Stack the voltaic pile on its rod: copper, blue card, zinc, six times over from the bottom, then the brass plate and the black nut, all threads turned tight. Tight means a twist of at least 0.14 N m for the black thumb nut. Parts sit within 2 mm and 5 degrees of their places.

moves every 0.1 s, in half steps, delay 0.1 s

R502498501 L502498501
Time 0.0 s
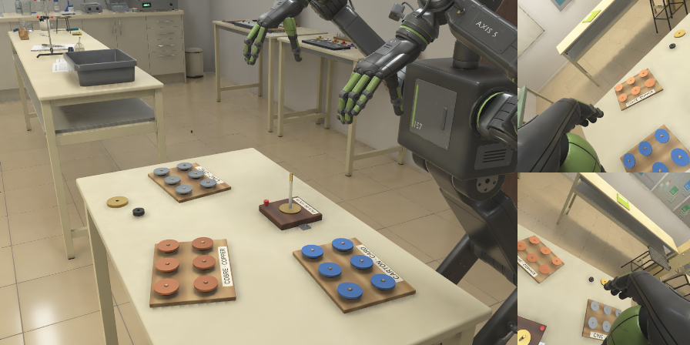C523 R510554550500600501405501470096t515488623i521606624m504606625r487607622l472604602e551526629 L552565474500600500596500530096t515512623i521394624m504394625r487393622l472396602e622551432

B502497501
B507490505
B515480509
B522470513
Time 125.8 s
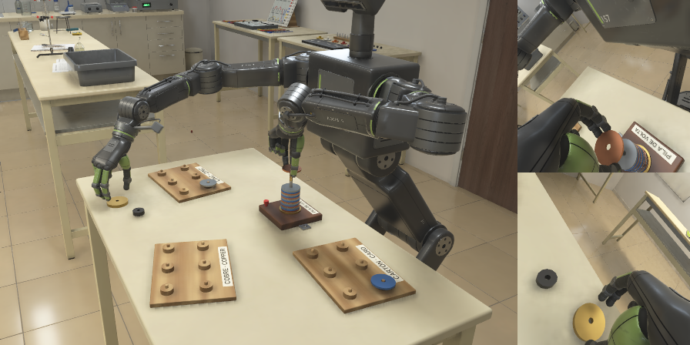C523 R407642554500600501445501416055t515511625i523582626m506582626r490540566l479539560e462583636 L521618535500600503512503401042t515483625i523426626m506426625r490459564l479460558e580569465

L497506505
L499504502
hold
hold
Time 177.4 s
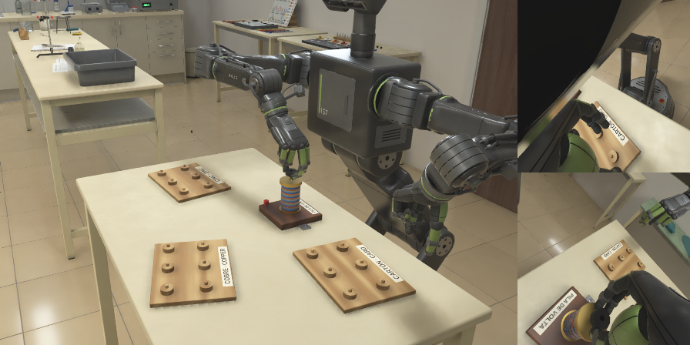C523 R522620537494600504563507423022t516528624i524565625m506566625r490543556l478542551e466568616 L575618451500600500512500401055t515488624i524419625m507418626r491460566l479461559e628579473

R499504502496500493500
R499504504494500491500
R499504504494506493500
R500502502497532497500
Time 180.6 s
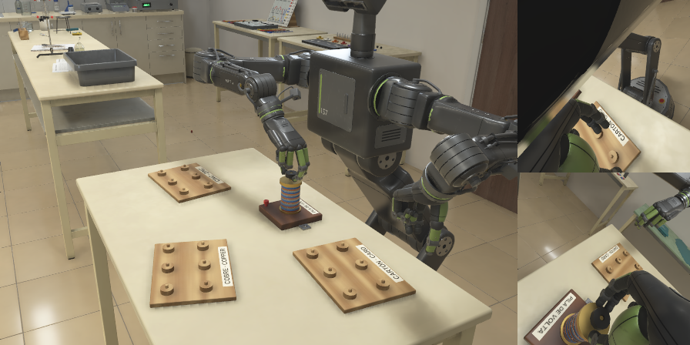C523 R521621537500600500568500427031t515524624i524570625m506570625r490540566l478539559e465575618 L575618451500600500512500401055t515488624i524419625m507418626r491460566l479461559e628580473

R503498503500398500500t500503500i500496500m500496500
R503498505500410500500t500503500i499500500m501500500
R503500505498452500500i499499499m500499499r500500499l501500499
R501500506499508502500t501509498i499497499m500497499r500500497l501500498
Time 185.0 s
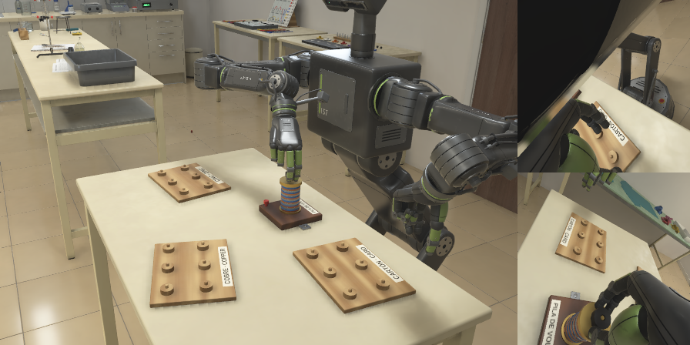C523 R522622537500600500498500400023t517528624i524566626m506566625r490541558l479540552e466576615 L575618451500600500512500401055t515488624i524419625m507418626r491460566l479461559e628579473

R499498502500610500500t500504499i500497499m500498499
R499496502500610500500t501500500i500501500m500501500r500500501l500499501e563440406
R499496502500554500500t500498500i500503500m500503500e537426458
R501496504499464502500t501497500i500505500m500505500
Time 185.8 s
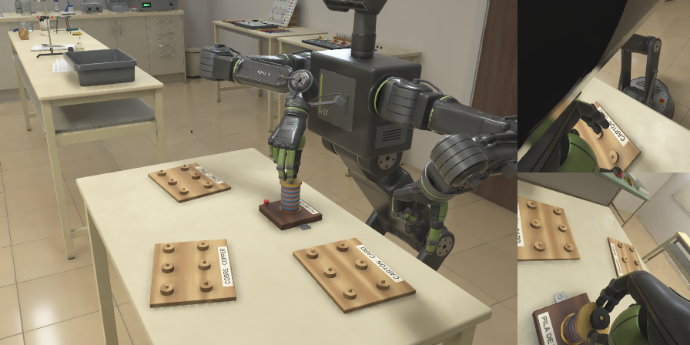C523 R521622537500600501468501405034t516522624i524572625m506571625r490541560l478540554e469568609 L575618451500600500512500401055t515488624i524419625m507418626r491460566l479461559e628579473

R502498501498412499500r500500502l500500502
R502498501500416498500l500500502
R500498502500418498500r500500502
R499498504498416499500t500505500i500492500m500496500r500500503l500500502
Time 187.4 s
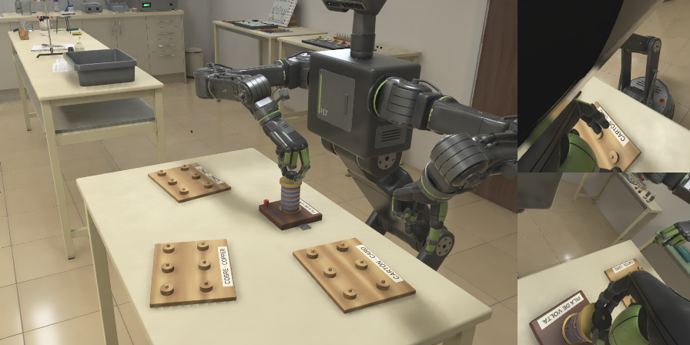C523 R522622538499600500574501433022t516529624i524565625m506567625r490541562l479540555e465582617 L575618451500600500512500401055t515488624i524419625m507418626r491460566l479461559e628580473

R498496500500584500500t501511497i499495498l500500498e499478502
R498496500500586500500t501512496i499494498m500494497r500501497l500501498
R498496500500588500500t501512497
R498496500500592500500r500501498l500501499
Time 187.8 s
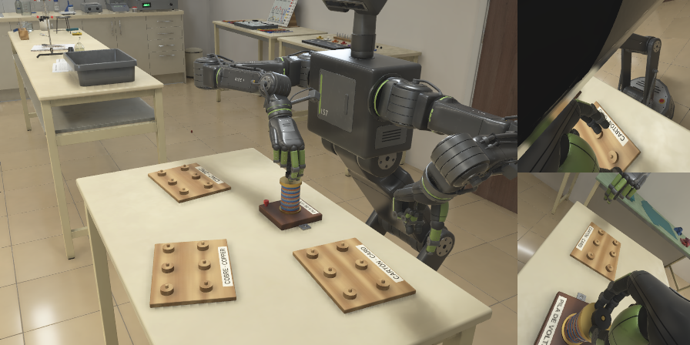C523 R522622537500600501519501402021t516529624i524564625m506566625r490541558l479540552e465576618 L575618451500600500512500401055t515488624i524419625m507418626r491460566l479461559e628579473

R498496500500602500500t500510498i499495499r500501498l500501499
R499496502498610500500t499508498m500496499
R499496502500610500500t499510498m500495499r500501499e557460406
R499496502500594500500t499508498i499496499m500496499r500501499e559440422
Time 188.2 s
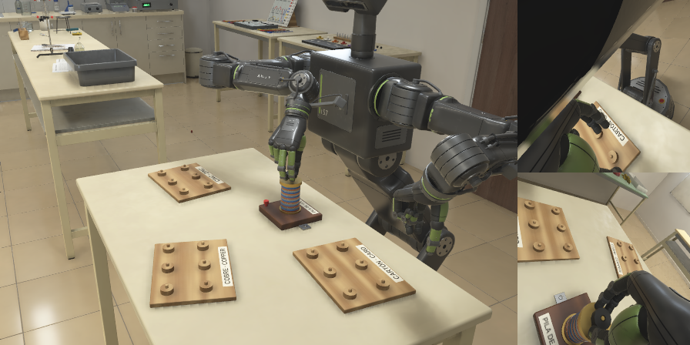C523 R522622537501600500447500415021t517529624i524564625m506566625r490542556l478542551e471572603 L575618451500600500512500401055t515488624i524419625m507418626r491460566l479461559e628580473

R497496505500552502500t500508498
Rt501509497
Rt501510497
Rt501511497i499495499m499495498
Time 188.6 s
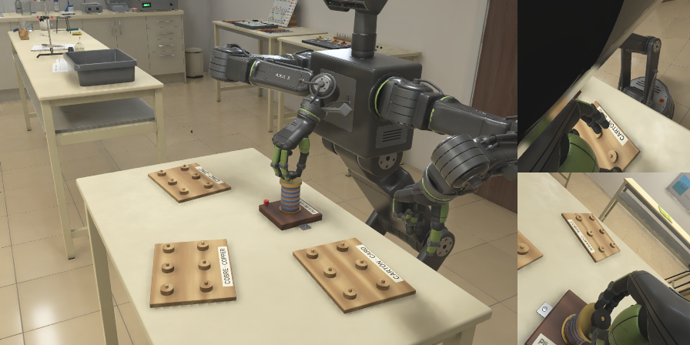C523 R521622537500600500416500446022t516528624i524564625m507566625r490543556l478542551e479565593 L575618451500600501512501401055t515488624i524419625m507418626r491460566l479461559e628579473

R499496504t500507498i499497499m499497499
R499494504500498500500t499501500i500499500m500499500
R497494505500480500500t499498500i500502500m501502500
R499496502500438500500t499496500i500504500m501504500
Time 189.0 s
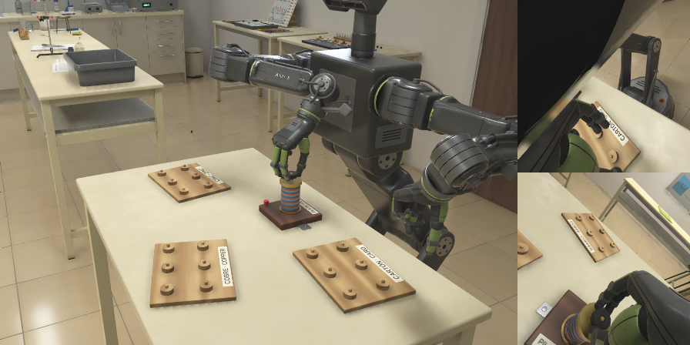C523 R521622537500600500416500445023t517528624i524564625m506566625r490543556l478542551e479565593 L575618451500600500512500401055t515488624i524419625m507418626r491460566l479461559e628579473

R499498504500404500500t499495500i500507500m500507500r500499501l500499501e451506578
R499498504500390500500t498495500i500506500m500505500r500499502
R501498504500392498500t498497500r500499505l501498505e459520584
R503498503498402499500t499499500r500499504l501499504e474506568
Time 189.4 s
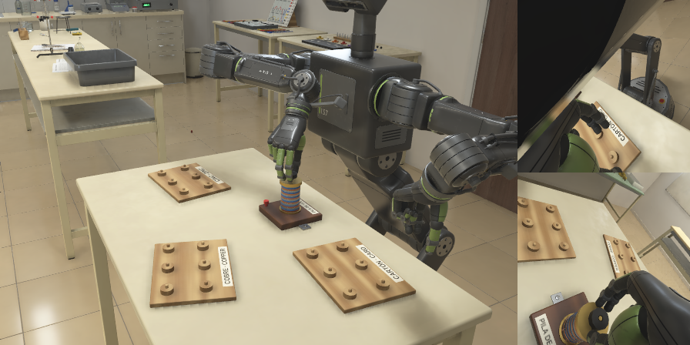C523 R521622537499600501462501407034t516522625i524571625m507572625r490542557l478541552e470566608 L575618451500600500512500401055t515488624i524419625m507418626r491460566l479461559e628579473

R502498501498410499500r500499507
R502496501498414499500l501499503
R503496503498416499500r500499504
R501498504498420499500t500505500i500495500m500496500r500500502l500500504
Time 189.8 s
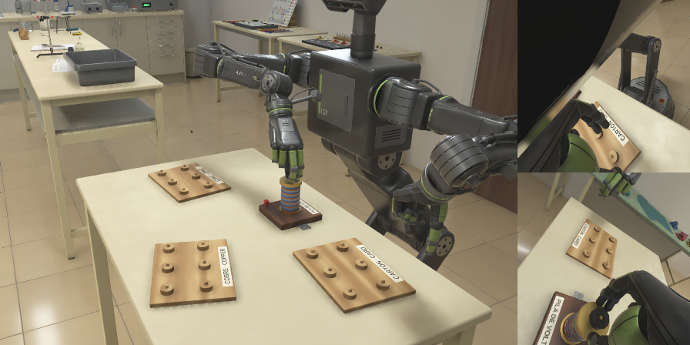C523 R521622537500600501530501405036t515521625i524572625m507572625r490540564l479539556e465568619 L575618451500600500512500401055t515488624i524419625m507418626r491460566l479461559e628580473

R500498502500416498500t500506500l500500502e502576477
R501500504500410500500i500495500m500496500e512586456
R501500506500404500500t500505500i500495500m500495500
R503500505498396500500t500501500i500499500m499500500
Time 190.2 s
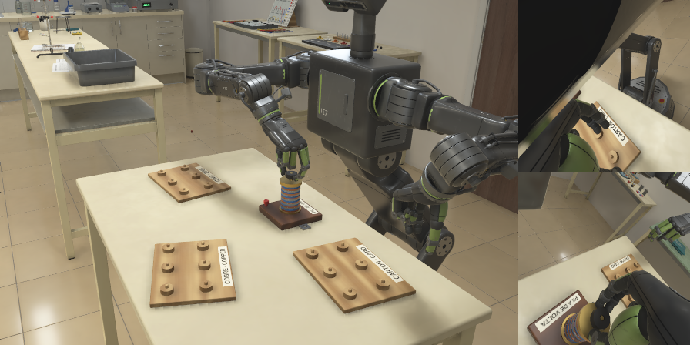C523 R521621537500600501581500442027t515526625i524568626m507569625r490540566l479539559e466582615 L575618451500600500512500401055t515488624i524419625m507418626r491460566l479461559e628579473

R503498505498414500500t500503499i499498499m499498499
R501498504500460500500t500508498i499497499m500497499r500500497l500501498
R499498502500514502500t500514496i499494498m500495498l501500497
R500498502499568502500r500500497l501500497
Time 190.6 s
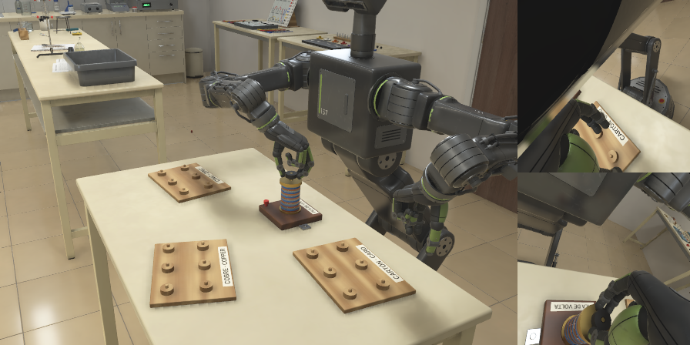C523 R521621538501600501600499494023t517528624i523565625m506567625r490540565l479539559e471586604 L575618451500600500512500401055t515488624i524419625m507418626r491460566l479461559e628579473

R500498500499596502500t499511497m500495499r500500497l501501498
R500498500498600500500t500508498i500497499m500496499r500500497l500500498
R500498498498594500500t500508498i500496499m500495498r500500497l500500498
R498496499498590500500t501510497i499495499m499494498r500500497l500500498
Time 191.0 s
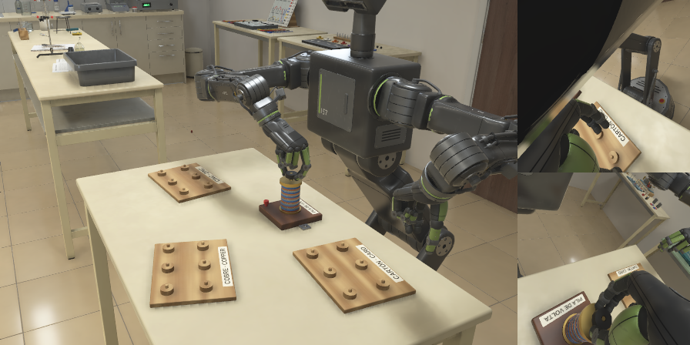C523 R522622538500600501579501439021t516529624i524564625m507567625r490540561l479540555e466583616 L575618451500600500512500401055t515488624i524419625m507418626r491460566l479461559e628579473

R498496499498586499500t501512497m499493498l500501498e496482509
R496496499498586500500i499494499r500501497l500501498
R496496501500590500500t500513496l500501498
R496496501500592500500
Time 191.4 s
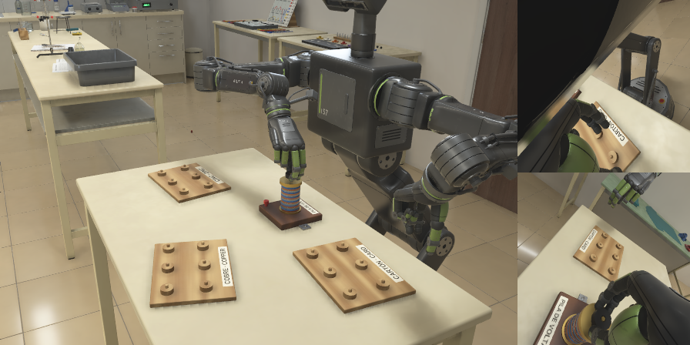C523 R522622537500600500524500403021t517529624i524564625m506566625r491540558l479540553e465578619 L575618451500600500512500401055t515488624i524419625m507418626r491460566l479461559e628579473

R496498501500598500500r499501499l500501499
R496498501500606500500t499509498i499495499m500495499
R496496501500610502500t500503500i500499500m500499500r500501500e553456405
R497496503500596502500t500499500i500502500m500501500r501499501l500499501e558424420
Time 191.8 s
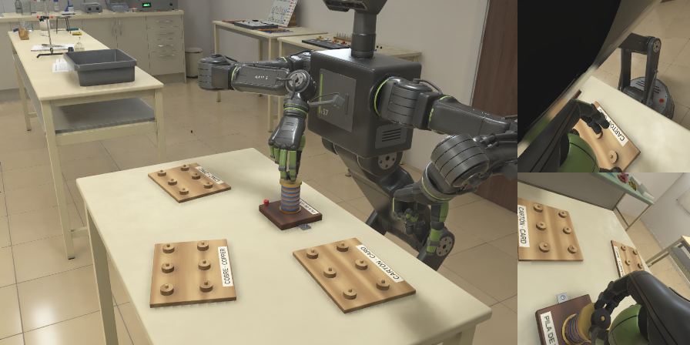C523 R522622537501600500453500412021t517529624i524564625m506566625r490542556l478541551e470574605 L575618451500600500512500401055t515488624i524419625m507418626r491460566l479461559e628579473

R497496503500520502500t500498500i500504500m500504500e522440482
R499498504500436500500t501497499i500506500m500506500e471496550
R500498506502398500500t499496499i500507500r500499502l500500502
R500498506500392500500t498495499r499500506l500499503
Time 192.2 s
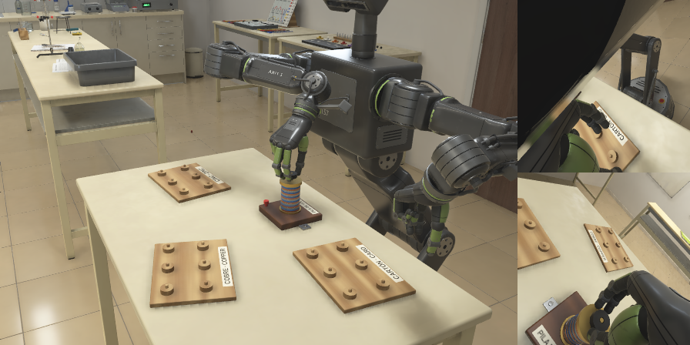C523 R521621537500600500439500421029t518525624i524568625m506569625r491541557l478541552e473565602 L575618451500600501512501401055t515488624i524419625m507418626r491460566l479461559e628579473

R500498502498396500500t498497500r499500505
R504498501498406499500r500499503l501498503
R504498501500412498500r500500502l501498503
R502498501500416498500r500500502
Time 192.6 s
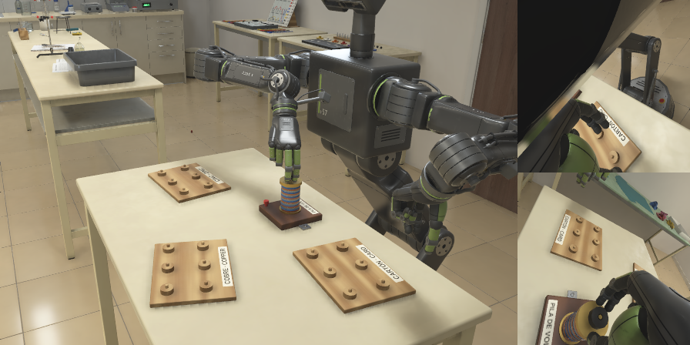C523 R521622537499600501510501400036t516521624i524572625m506572625r490540563l478539555e465571617 L575618451500600500512500401055t515488624i524419625m507418626r491460566l479461559e628579473

R501498504498418499500t499502500i499498500m500498500r500501503l500501503
R499498504498414499500t499504500i499495500m500495500e502554483
R501500504500410500500i500495500
R503500503500404500500t500504500i500495500m500495500
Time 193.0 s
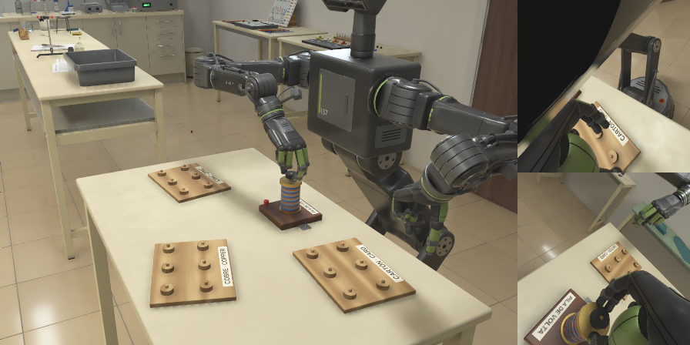C523 R521621537500600500567500426033t515523624i523570625m506570625r490540566l479539559e465578618 L575618451500600500512500401055t515488624i524419625m507418626r491460566l479461559e628580473

R503498503500396500500t500503500i500495500m500496500
R503498505500406500500t500503500i500499500m500501500
R501498506498450500500t500503500i500501500
R500498506498502500500i500498499m500498499e499494502
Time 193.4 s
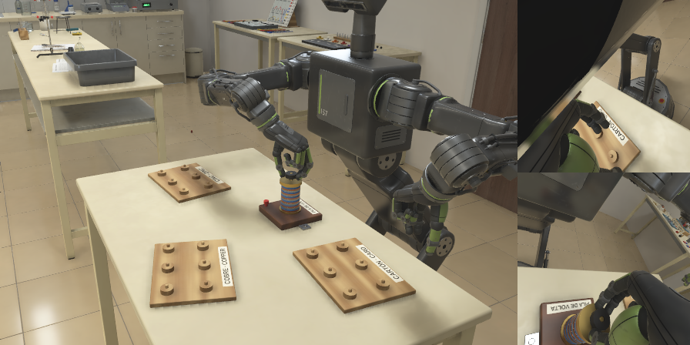C523 R522621537500600501599500488025t515526624i524566626m506566625r490541566l478539559e470585605 L575618451500600500512501401055t515488624i524419625m507418626r491460566l479461559e628580473

R499498504500558500500t500507499i499495499m500494499r500500498l500500498e481494540
R500500502500594502500t501507498r500500497l501500497
R500500502500600500500t502508498i499495499m500494498
R498498500498594500500t502509498i499495499m500494498r500500497l501501497
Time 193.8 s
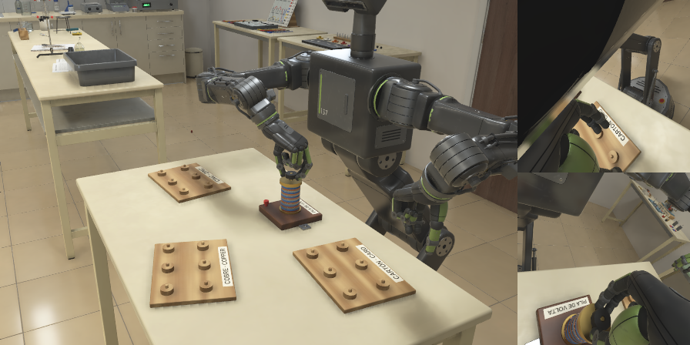C523 R522621537500600501590501457023t514528624i524565625m506566625r490541564l479539558e467584612 L575618451500600500512500401055t515488624i524419625m507418626r491460566l479461559e628579473

R498498500498590500500t502510497i499494498m500493497r499500497
R499498502498586500500t502512497i499493498m500492497l500500498e495476514
R499498502498586500500r500500497l500500498 Le500500500
R498496500498586500500t501511497l500500498
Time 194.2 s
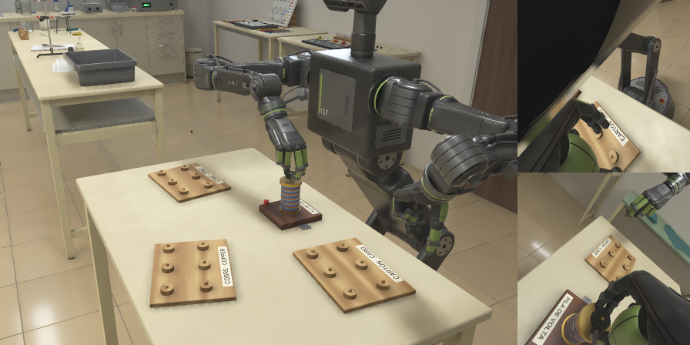C523 R522622537500600501544501410022t515528624i524565625m506566625r490540561l479540555e464577619 L575618451500600501512501401055t515488624i524419625m507418626r491460566l479461559e628579473

R499496502500588500500m500493498r500501497l500501498
R499498502500596500500
R499498502500604500500t500510497m500494498l500500499
R499496502500610500500t500505499i500497499m500497499e551468405
